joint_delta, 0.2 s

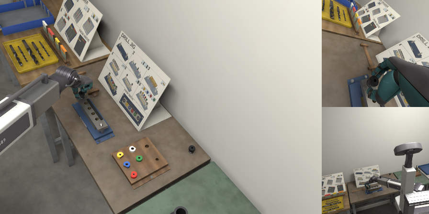R joints -44 80 130 3 -44 -6, 544 507 92, 0 -2 -100, 67 75 -2, 34, tips 15 23 122, 24 71 123, 7 72 123, -8 30 72, -18 31 64. Torso joints 704. Base. Camera 361 -523 1093, 36 59 -72, 89 -44 9

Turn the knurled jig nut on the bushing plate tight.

R546503525737414087500t500500500i500500500m500500500r500501503l501500504 B500500500
